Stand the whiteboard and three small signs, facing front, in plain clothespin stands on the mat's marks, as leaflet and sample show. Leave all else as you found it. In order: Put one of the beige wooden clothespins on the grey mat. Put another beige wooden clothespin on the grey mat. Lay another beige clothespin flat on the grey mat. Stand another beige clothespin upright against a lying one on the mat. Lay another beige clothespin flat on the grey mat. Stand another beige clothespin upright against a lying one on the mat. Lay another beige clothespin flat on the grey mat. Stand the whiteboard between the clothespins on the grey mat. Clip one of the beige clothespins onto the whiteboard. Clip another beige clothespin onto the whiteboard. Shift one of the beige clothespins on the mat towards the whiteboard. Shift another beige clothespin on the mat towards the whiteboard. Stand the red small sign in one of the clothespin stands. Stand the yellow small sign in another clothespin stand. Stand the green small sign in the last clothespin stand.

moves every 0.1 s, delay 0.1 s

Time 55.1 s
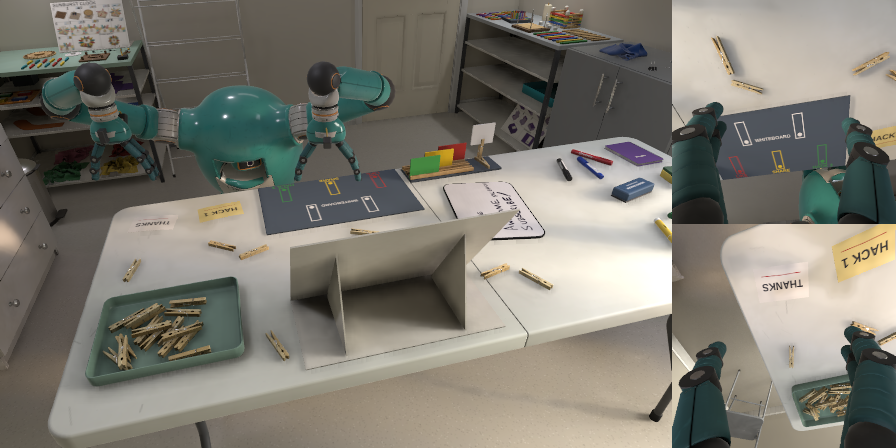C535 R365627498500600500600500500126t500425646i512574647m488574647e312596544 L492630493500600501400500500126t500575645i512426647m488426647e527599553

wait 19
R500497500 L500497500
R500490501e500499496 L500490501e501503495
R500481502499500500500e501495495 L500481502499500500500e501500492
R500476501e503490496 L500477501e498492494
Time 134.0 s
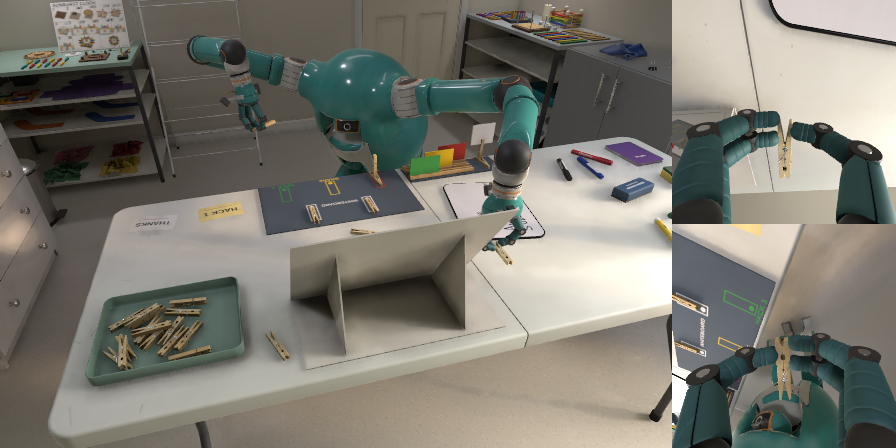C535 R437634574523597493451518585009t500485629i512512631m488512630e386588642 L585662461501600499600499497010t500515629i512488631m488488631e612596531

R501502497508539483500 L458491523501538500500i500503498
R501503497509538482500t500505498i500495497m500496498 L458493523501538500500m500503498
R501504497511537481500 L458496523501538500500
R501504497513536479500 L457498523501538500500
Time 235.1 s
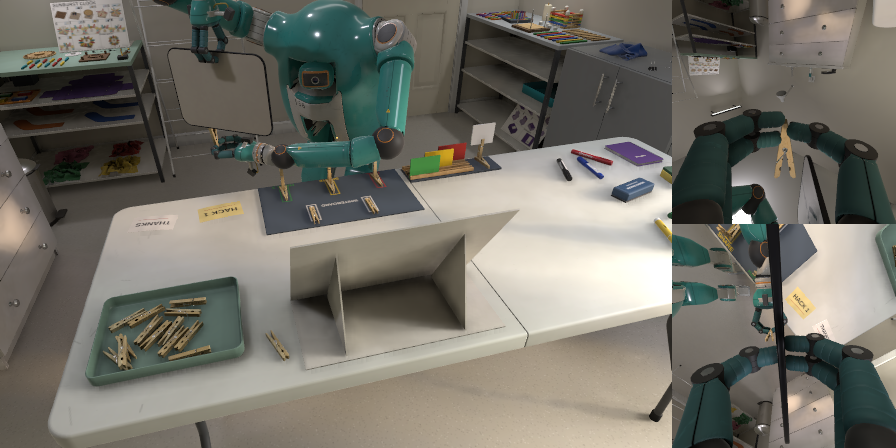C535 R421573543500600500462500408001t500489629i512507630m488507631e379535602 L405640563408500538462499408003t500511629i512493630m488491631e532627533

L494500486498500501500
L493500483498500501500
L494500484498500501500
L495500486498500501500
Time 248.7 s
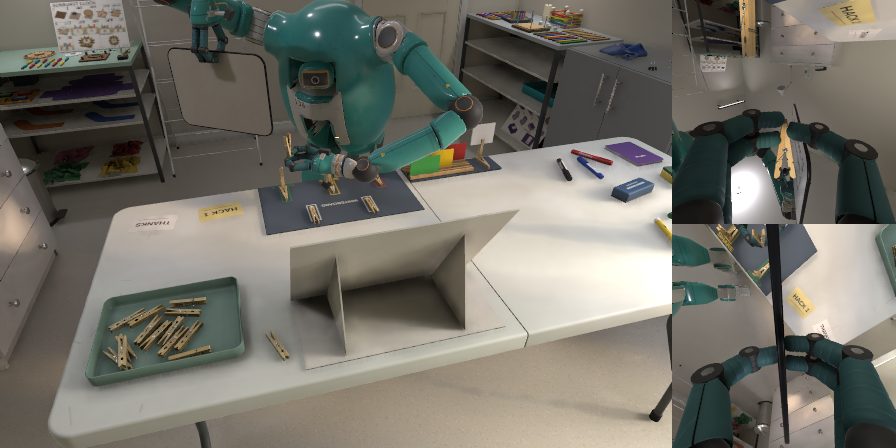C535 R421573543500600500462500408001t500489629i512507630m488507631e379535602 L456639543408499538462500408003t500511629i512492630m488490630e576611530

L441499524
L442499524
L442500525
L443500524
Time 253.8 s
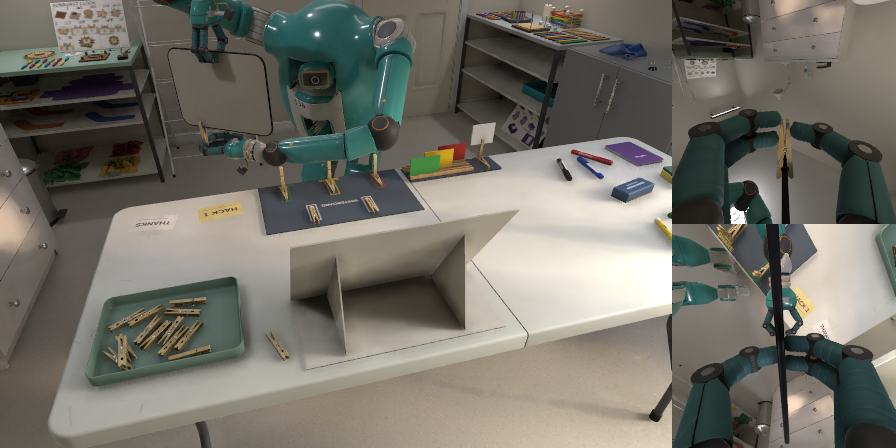C535 R421573543500600500462500408001t500489629i512507630m488507631e379535602 L401633554407500537463494407012t500516629i512488630m488486630e528618527

Lt500504500
hold
hold
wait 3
L509502496
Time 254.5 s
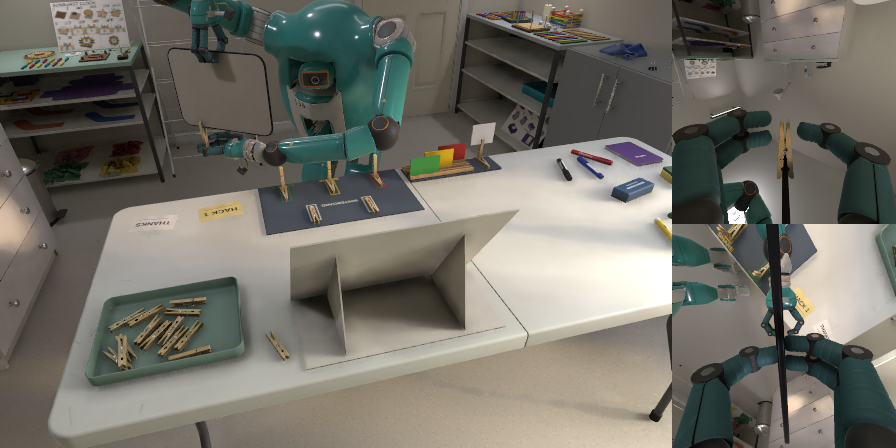C535 R421573543500600500462500408001t500489629i512507630m488507631e379535602 L401633554407500538463494407025t500522629i512480630m488480631e528618527

L519503492
L528504488e526496494
L533505486
L535504485
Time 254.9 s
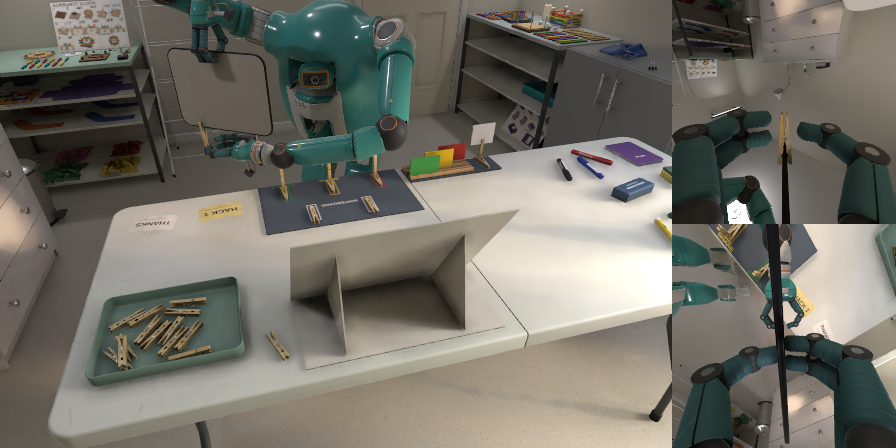C535 R421573543500600500462500408001t500489629i512507630m488507631e379535602 L408634551407500537463494407025t500522629i512480630m488480631e535617525

L536502485
L535502485
L535502485
L536501485
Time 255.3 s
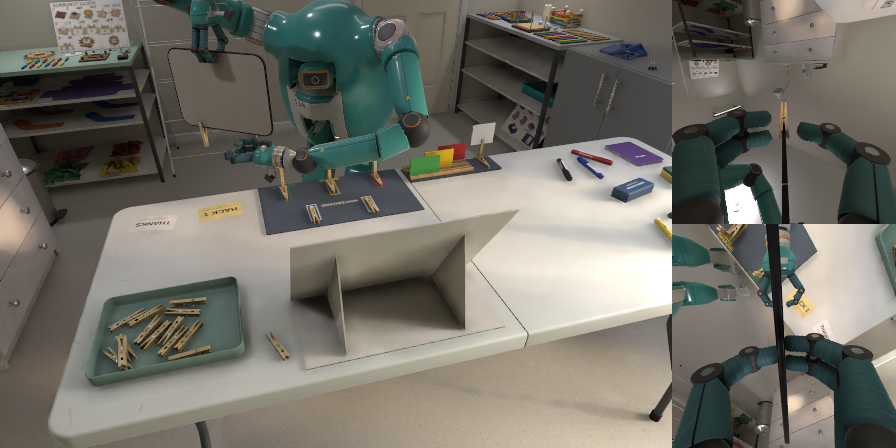C535 R421573543500600500462500408001t500489629i512507630m488507631e379535602 L423635544407500537463494407025t500522629i512480630m488480631e550615524

L536501485
L535501485
L535502485
L536501485
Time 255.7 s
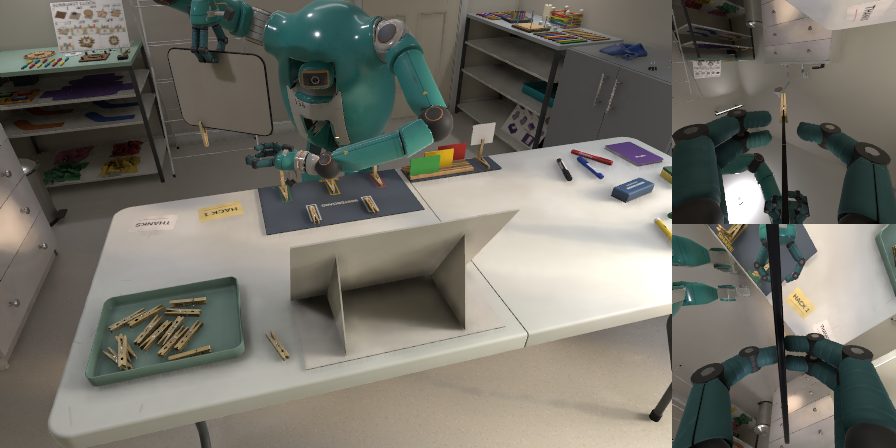C535 R421573543500600500462500408001t500489629i512507630m488507631e379535602 L439636538407500537463494407025t500522629i512480630m488480631e563611525

L536501485499501500500e525485503
L536501485498501498500e524480502
L535500485497500494500e523474501
L535500487495500486500
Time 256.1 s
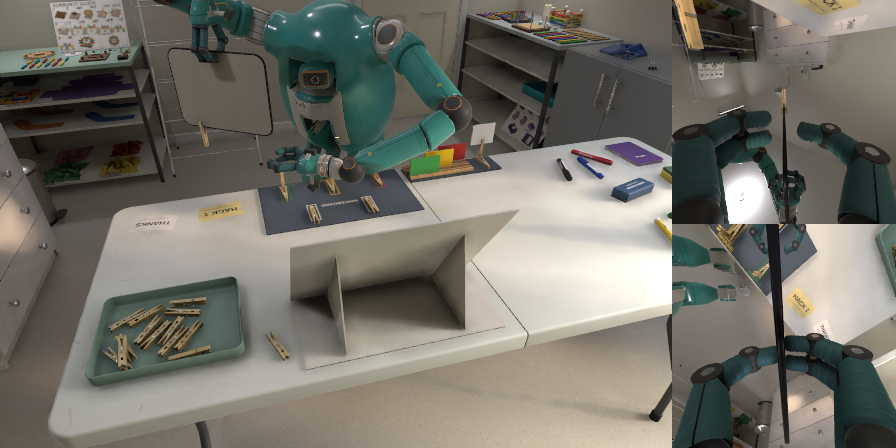C535 R421573543500600500462500408001t500489629i512507630m488507631e379535602 L455636531407502538462493408025t500522629i512480630m488480631e575605527

L535500488492501479500
L535500490489501474500
L535500492487500470500
L532500494487500470500e505442503
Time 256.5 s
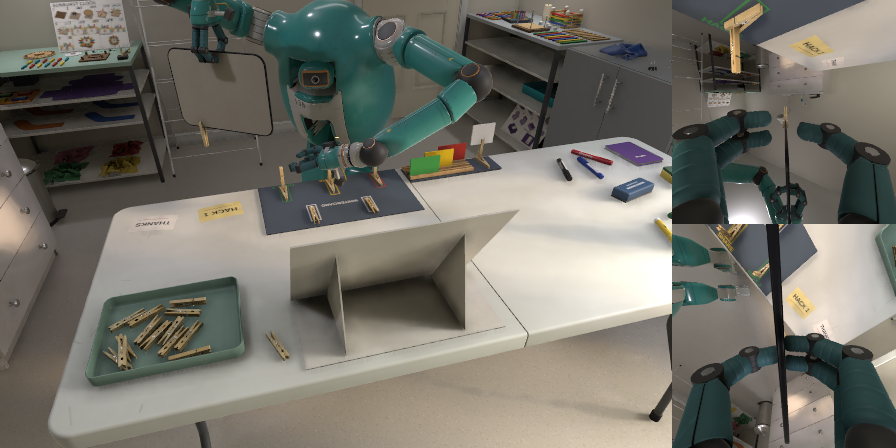C535 R421573543500600500462500408001t500489629i512507630m488507631e379535602 L473637526415538535460494409025t500522629i512480630m488480631e585575526

L529500495488500471500e500454504
L528501496488500469500e493458502
L530501496487500467500
L532503496486500466500
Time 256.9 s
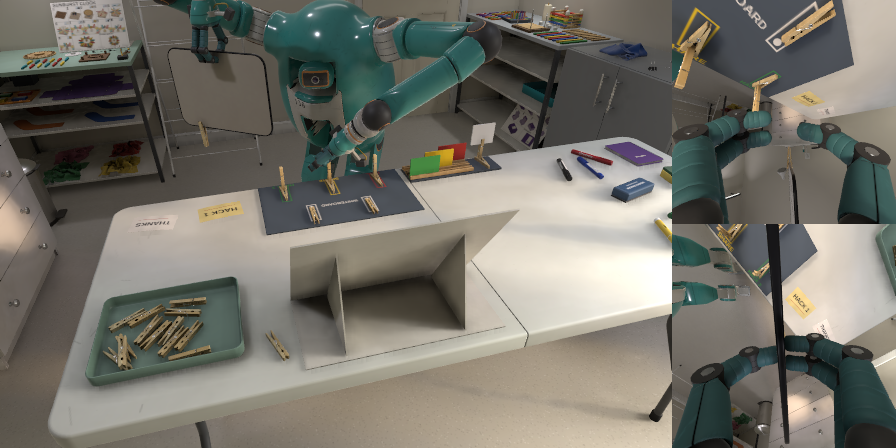C535 R421573543500600500462500408001t500489629i512507630m488507631e379535602 L486638524441577525457496410025t500522629i512480630m488480631e584557528

L534503495485500466500
L534504495487499468500
L531503495489499474500
L526503496492500480500e486491496
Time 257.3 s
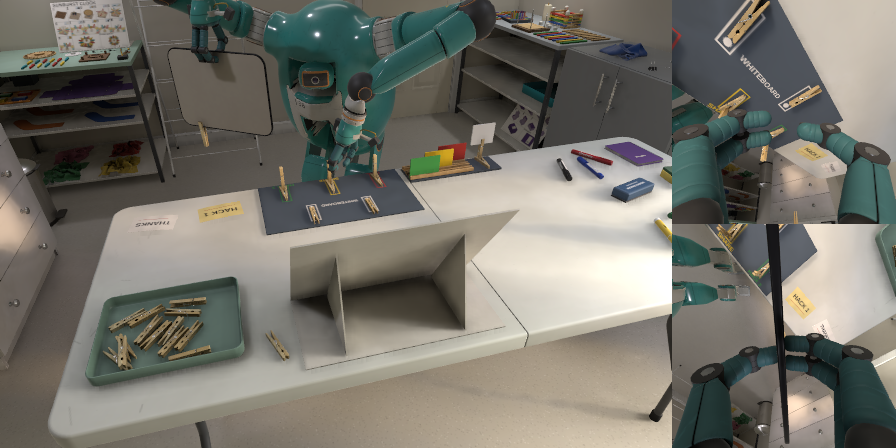C535 R421573543500600500462500408001t500489629i512507630m488507631e379535602 L502640521482598507457498410025t500522629i512480630m488480631e578548527

L519503498495500487500e488494497
L511502500497500492500
hold
L501501500
